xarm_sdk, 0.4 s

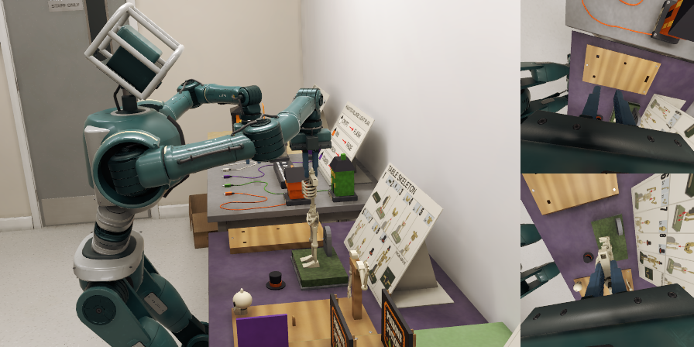R 504 29 293, -1 0 -100, 100 0 -1, 13. L 360 279 272, 0 0 -100, 100 1 0, 25. Base. Camera 250 -1497 775, 7 95 -30, 99 -9 -5
right.set_servo_cartesian([504.4, 28.7, 292.9, -179.6, 0.0, 90.1])
right.set_gripper_position(99)
left.set_servo_cartesian([359.6, 278.7, 272.2, -179.8, 0.1, 90.3])
left.set_gripper_position(194)
base.move(0.0, 0.0, 0.0)

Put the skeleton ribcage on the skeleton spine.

right.set_servo_cartesian([504.4, 28.8, 267.4, -179.6, -0.1, 90.2])
right.set_gripper_position(0)
left.set_servo_cartesian([359.9, 278.4, 272.0, -179.7, 0.2, 90.3])
base.move(-0.1, -0.1, 0.0)
